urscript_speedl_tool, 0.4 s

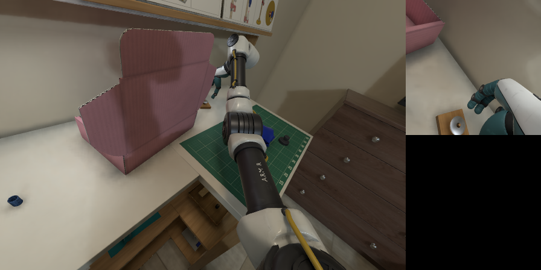R 101 306 654, 3 100 5, -92 1 39, 44, tips 15 18 125, 24 76 125, 7 76 126, -10 40 66, -21 39 59. Base. Head -48 28. Camera 373, 16 64 75, 97 -25 0

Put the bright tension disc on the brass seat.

speedl(in_tool([0.004, 0.007, 0.015, 0.00, 0.03, 0.00]), a=5)
rq_move(139)
set_thumb([0.000, 0.000, 0.000])
set_index([0.000, 0.000, 0.000])
set_middle([0.000, 0.000, 0.000])
set_ring([0.000, 0.000, 0.000])
set_little([0.000, 0.000, 0.000])
set_base([0.000, 0.000, 0.000])
set_head([0.00, 0.00])
